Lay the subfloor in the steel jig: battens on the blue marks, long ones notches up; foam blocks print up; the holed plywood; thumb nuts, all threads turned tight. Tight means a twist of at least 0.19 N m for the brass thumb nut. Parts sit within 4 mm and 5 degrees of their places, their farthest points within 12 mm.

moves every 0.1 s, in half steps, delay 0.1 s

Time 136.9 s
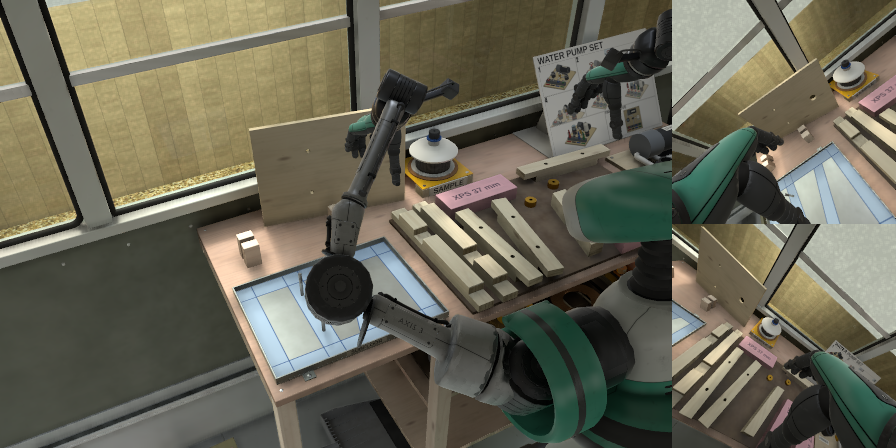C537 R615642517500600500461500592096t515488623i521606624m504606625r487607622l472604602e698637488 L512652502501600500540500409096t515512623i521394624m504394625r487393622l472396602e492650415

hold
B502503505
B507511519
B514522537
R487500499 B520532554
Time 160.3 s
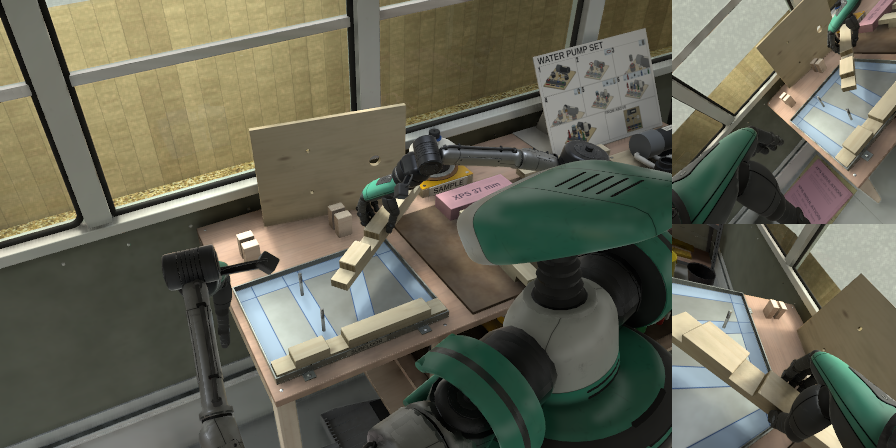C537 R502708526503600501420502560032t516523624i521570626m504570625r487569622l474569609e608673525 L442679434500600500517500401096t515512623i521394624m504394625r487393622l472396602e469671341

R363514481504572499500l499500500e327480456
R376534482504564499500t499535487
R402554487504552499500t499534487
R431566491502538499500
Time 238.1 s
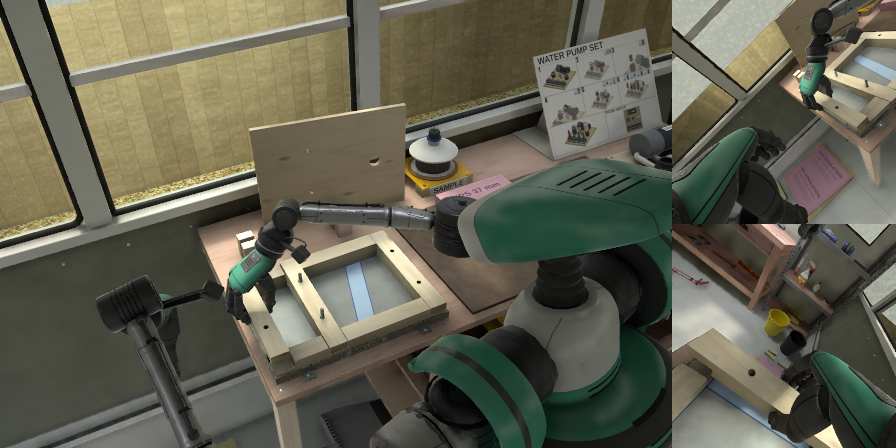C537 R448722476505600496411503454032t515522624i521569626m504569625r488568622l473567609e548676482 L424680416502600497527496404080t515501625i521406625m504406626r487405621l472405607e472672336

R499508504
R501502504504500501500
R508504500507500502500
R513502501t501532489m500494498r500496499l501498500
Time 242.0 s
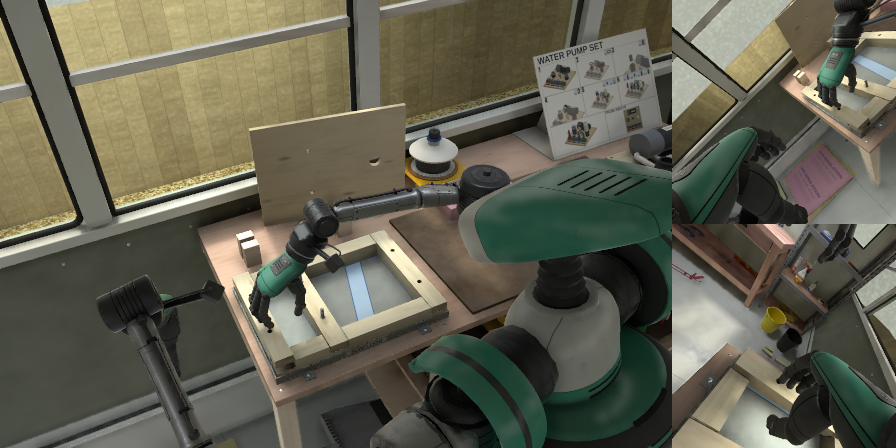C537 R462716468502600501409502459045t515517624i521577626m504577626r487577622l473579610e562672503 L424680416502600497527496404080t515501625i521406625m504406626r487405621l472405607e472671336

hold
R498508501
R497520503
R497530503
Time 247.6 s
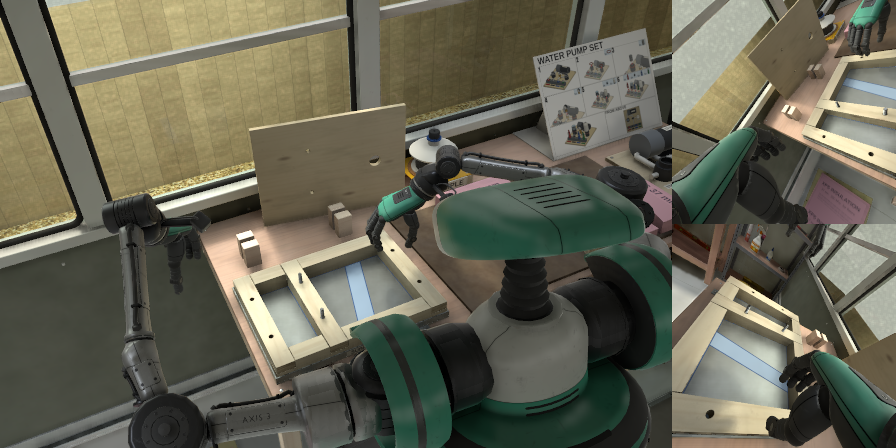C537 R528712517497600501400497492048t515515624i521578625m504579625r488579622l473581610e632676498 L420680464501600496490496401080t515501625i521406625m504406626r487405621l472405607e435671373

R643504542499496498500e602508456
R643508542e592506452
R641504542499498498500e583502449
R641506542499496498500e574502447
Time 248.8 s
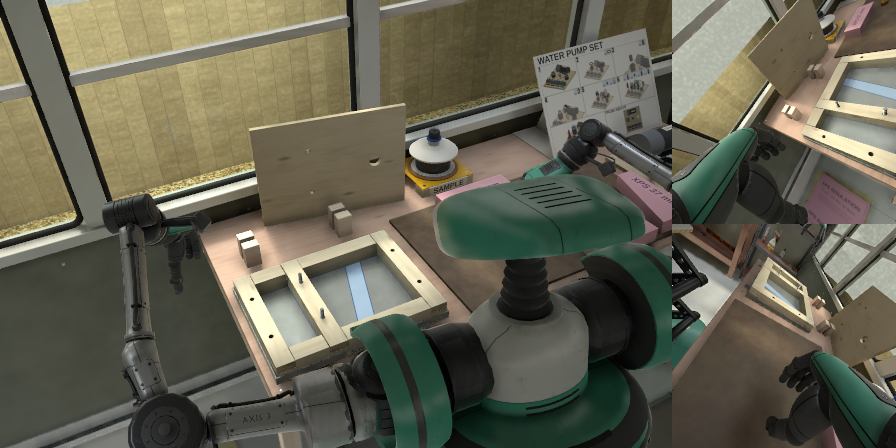C537 R612716541499600500401499487048t515515624i521578625m504579625r488579622l473581610e668676473 L420680464501600496490496401080t515501625i521406625m504406626r487405621l472405607e435671373

R623506537e500498500 L500498500
R598506528
R568504520499498498500
R532502511
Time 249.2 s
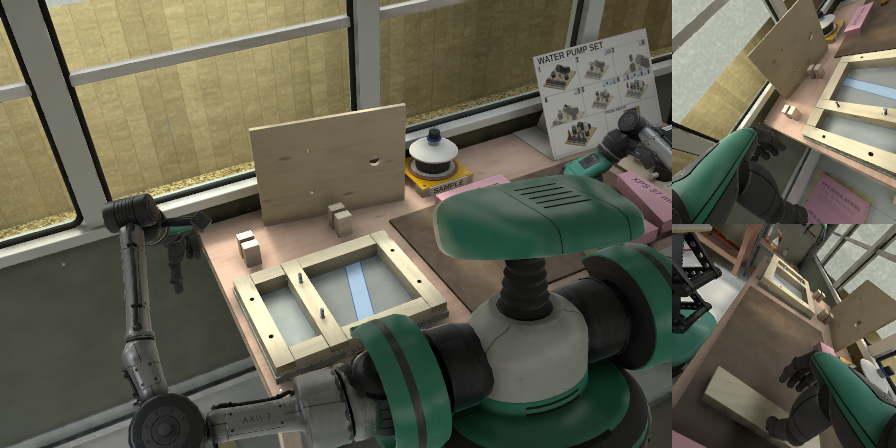C537 R634717547499600500401499485048t515515624i521578625m504579625r488579622l473581610e668676474 L420680464501600496490496401080t515501625i521406625m504406626r487405621l472405607e435671373

R509500504
R500500500
hold
hold
hold
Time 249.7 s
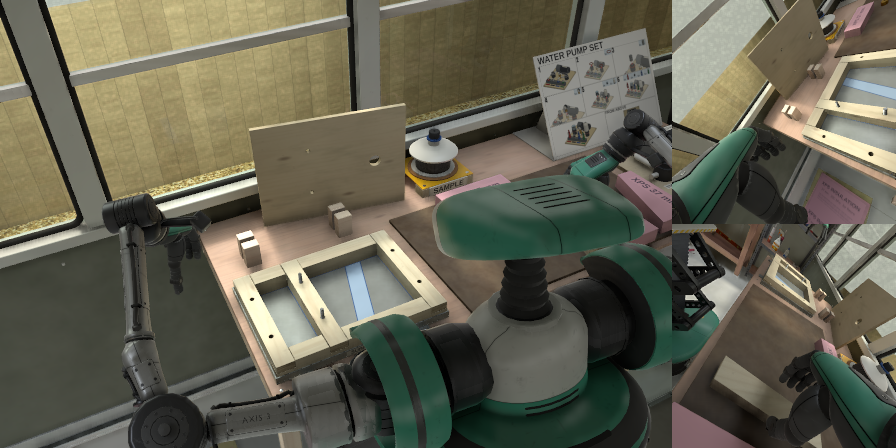C537 R634717547500600500401500485048t515515624i521578625m504579625r488579622l473581610e667676474 L420680464501600496490496401080t515501625i521406625m504406626r487405621l472405607e435671373

R498506501
R498514501
R498526501
R498534501
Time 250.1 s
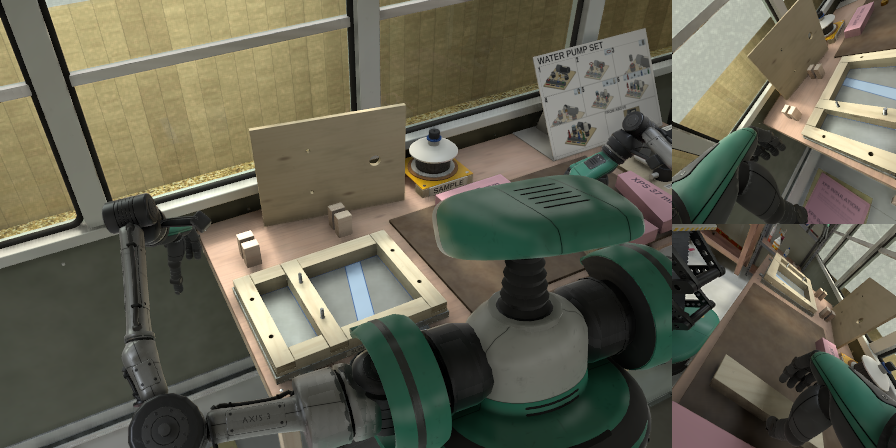C537 R634720548500600500401500485048t515515624i521578625m504579625r488579622l473581610e667677474 L420680464501600496490496401080t515501625i521406625m504406626r487405621l472405607e435671373

R498536501
R500534500
R500526500
R500516500t500503500i500497500m500497500r500497500l500499500
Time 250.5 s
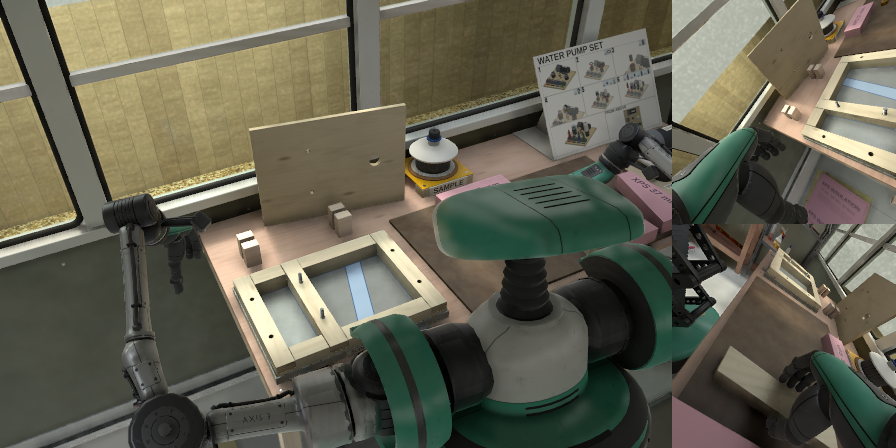C537 R634726548500600500401500485048t515515624i521578625m504579625r488579622l473581610e667678474 L420680464501600496490496401080t515501625i521406625m504406626r487405621l472405607e435671373

R500506500t500509500i500492500m500491500r500492500l500493500
R500502500t500512500i500488500m500488500r500488500l500490500
Rt500508500i500492500m500492500r500492500l500493500
Rt501511498i500496499m500499499l500496500
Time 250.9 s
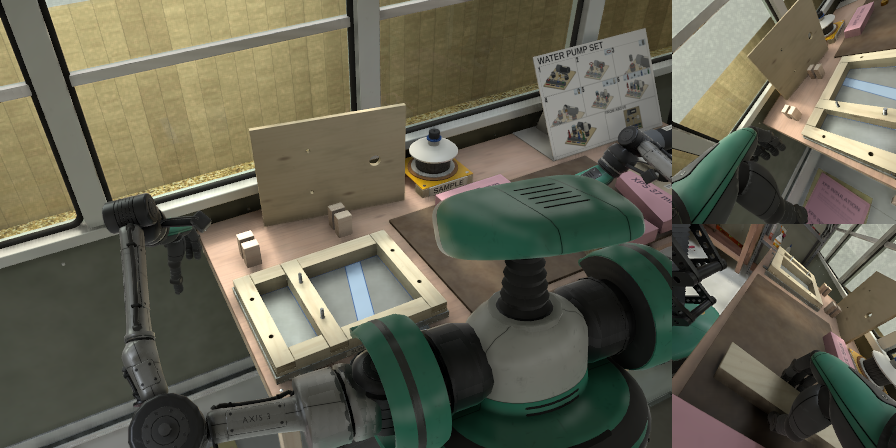C537 R634727548500600500401500485034t515521625i521570626m504570626r488570622l473572610e667679474 L420680464501600496490496401080t515501625i521406625m504406626r487405621l472405607e435671373

Rt503529490i499488496m500496497r500496499
Rt505543481i499480493m501491496r500494498
Ri499478493m501489496r500493498
R499496498t504542481i500473491m501485495l500497500
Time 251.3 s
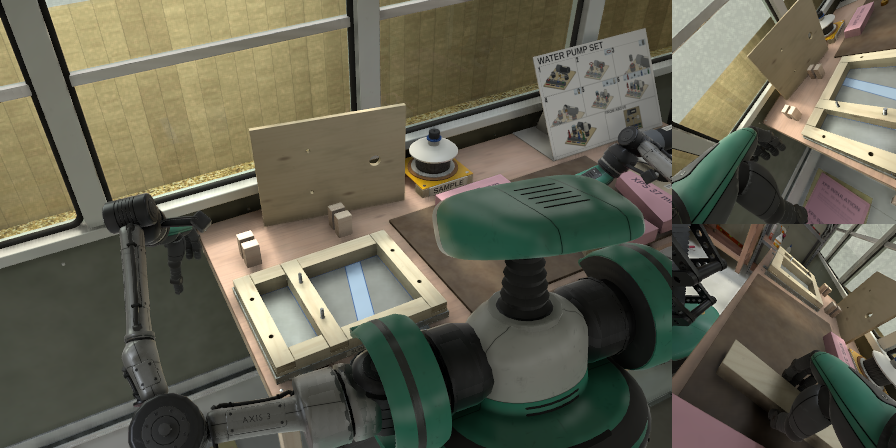C537 R634727548500600500401500485031t517525624i520572625m504571625r487570622l473571610e667679474 L420680464501600496490496401080t515501625i521406625m504406626r487405621l472405607e435671373

R493484496t502541481l500496500
R479470493
R451458483t501540482i499474492m500487496
R423454470t500538483i499476492m500488496l500497499
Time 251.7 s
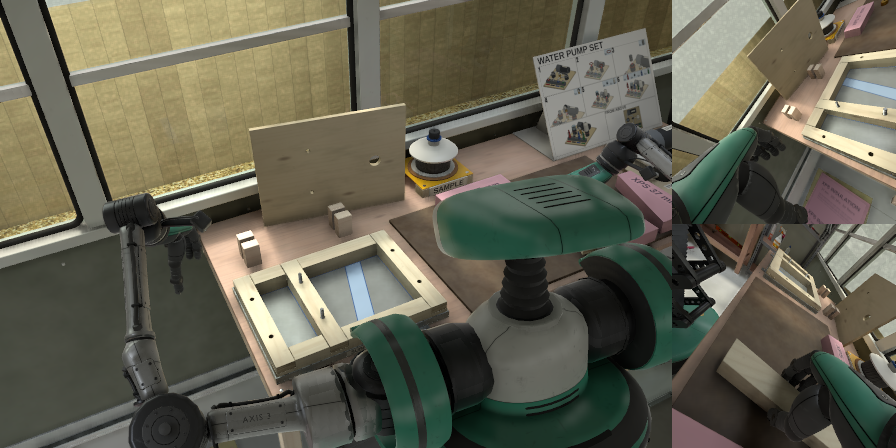C537 R629723546500600500401500485031t518524624i522571625m504570625r487569622l473568610e668678473 L420680465501600496490496401080t515501625i521406625m504406626r487405621l472405607e435671373

R395462460498498499500t500536485i499477493
R376474453t499534487i499479494m500489497r501495499
R365486450t499533487m500490497l501499500e493494510
R360490449498500501500t498533488i499480494
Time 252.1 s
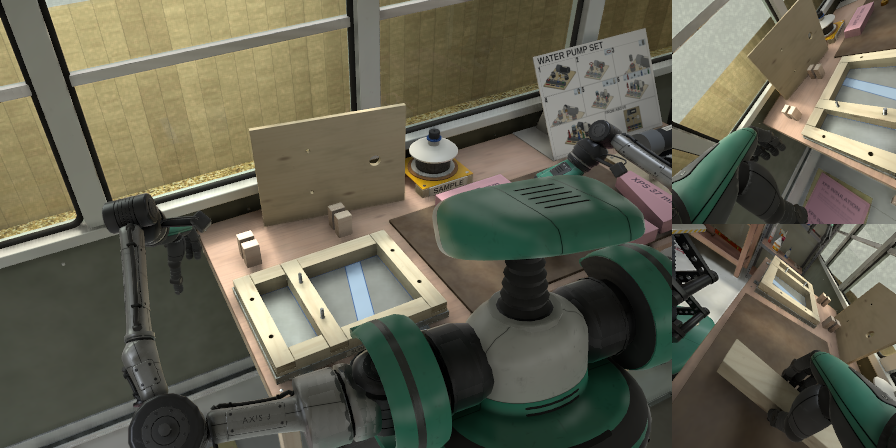C537 R606717537501600499401501484032t517524624i521571625m503570625r488569622l472567609e668677474 L420680464501600496490496401080t515501625i521406625m504406626r487405621l472405607e435671373

R360492449t498532488m501491497
R358494447498500501500t498531489i500481495
R360492447498500501500t498531489
R360492447
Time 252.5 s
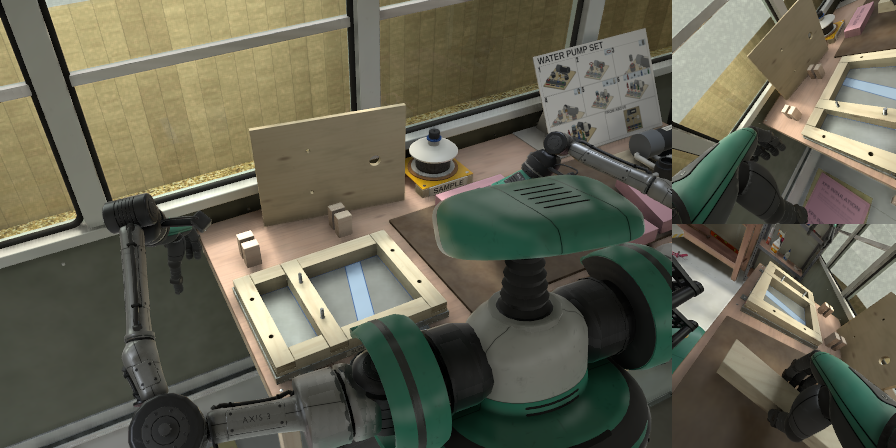C537 R578716527502600498401502484032t517524624i521571625m504570625r488569622l473568609e662678481 L420680464501600496490496401080t515501625i521406625m504406626r487405621l472405607e435671373

R360492449498500501500e436498554
R360492449498500501500e425494557
R360492449498500501500e416494556
R360494447498500501500t498533488e407498552
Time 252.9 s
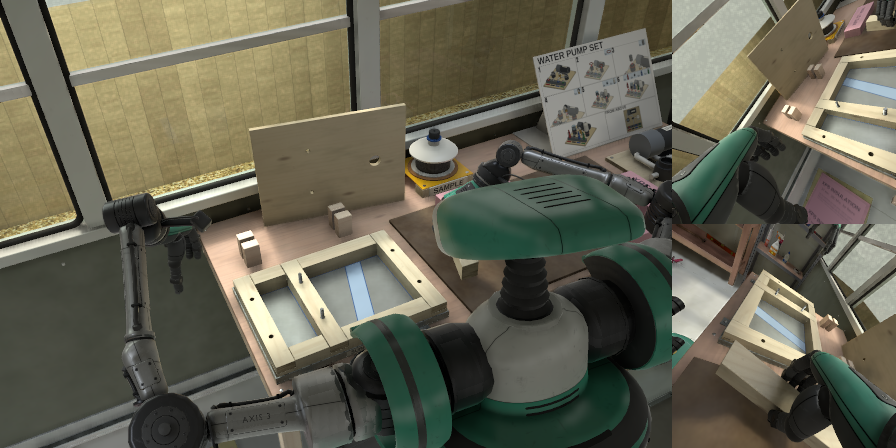C537 R550715517502600497401502484032t516523624i521571625m504570625r488569622l473568609e647678492 L420680464501600496490496401080t515501625i521406625m504406626r487405621l472405607e435671373

R360494447e397494547
R360496449500500500500t498534487i499481494m500490497e389490540
R363498450e383490534
R367500451498500499500e382492524
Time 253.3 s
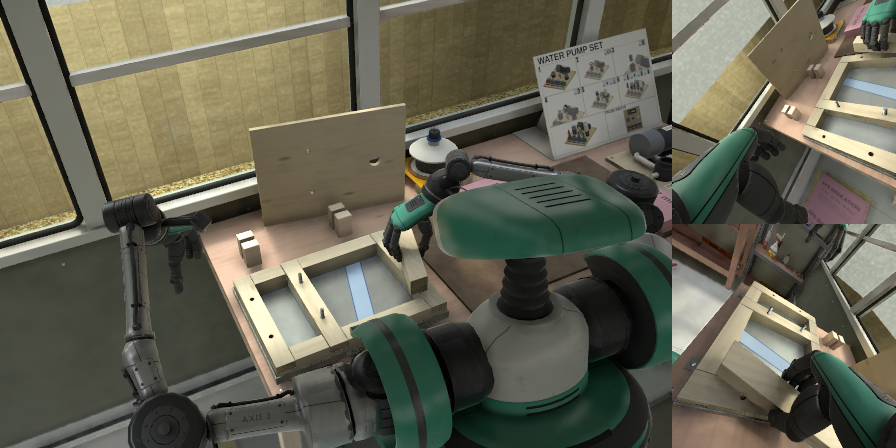C537 R522714506503600496401502484032t516523624i520571625m504570625r488569622l473568609e625676500 L420680464501600496490496401080t515501625i521406625m504406626r487405621l472405607e435671373

R383506457e396494514
R405510467
R438514480
R466514491
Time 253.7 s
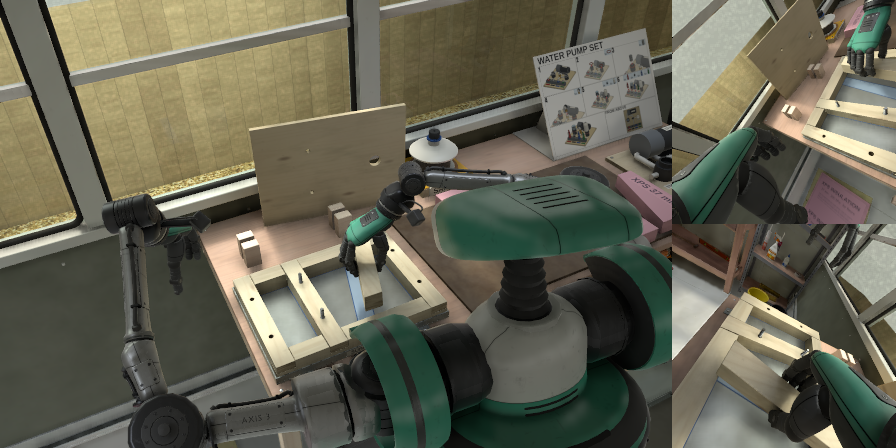C537 R501717499503600495401502484032t516523624i520571625m503570625r488569622l473568609e607675502 L420680464501600496490496401080t515501625i521406625m504406626r487405621l472405607e435671373

R489510497t498533488i500481495m501491497l501499500
hold
hold
hold
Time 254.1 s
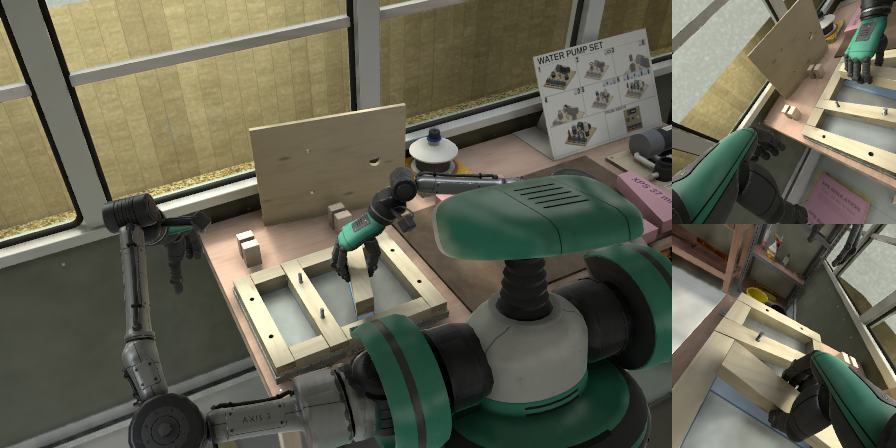C537 R501718498503600495401502484032t515523624i520570625m504570625r488569622l473568609e605676502 L420680464501600496490496401080t515501625i521406625m504406626r487405621l472405607e435671373

Rt498532488i500482495
hold
hold
R502498499
Rt498534487i500481494
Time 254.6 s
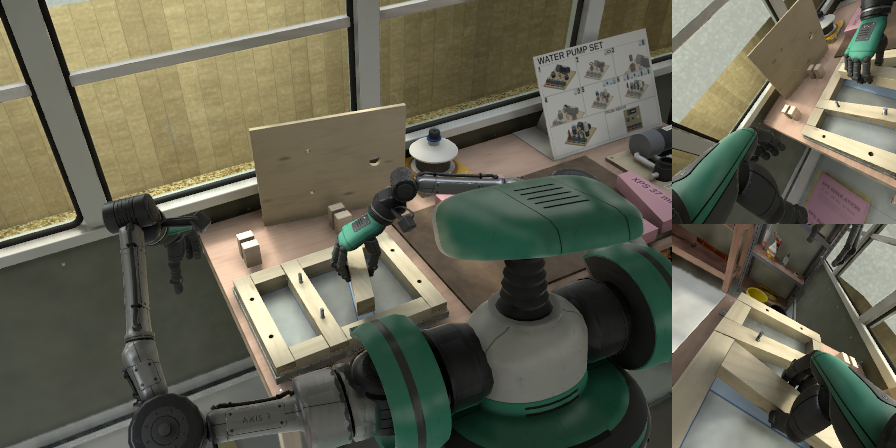C537 R501718498503600495401502484032t515523624i521570625m504570625r488569622l473569610e605676502 L420680464501600496490496401080t515501625i521406625m504406626r487405621l472405607e435671373

hold
hold
R502492501502496501500
R504490501502494501500t499535487r500494498
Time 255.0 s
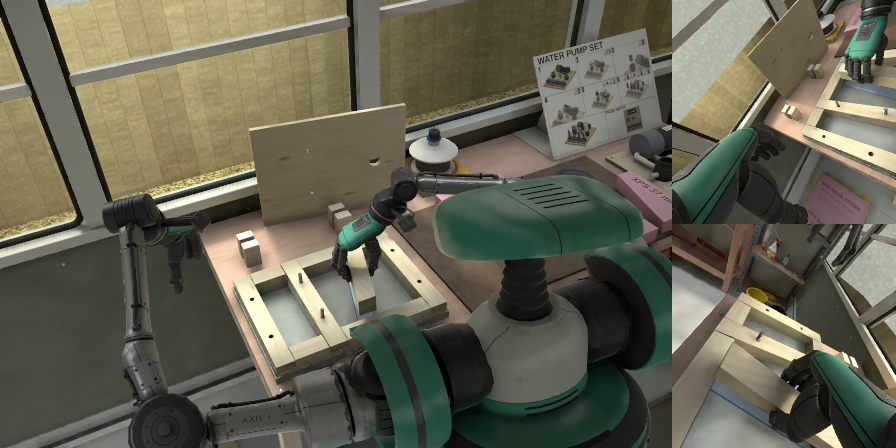C537 R501717499502600496402501482032t514523624i521570625m504570625r488569622l473569610e606676502 L420680464501600496490496401080t515501625i521406625m504406626r487405621l472405607e435671373

R504496501
R502510501t500536486
R501514504
R500512506501500502500
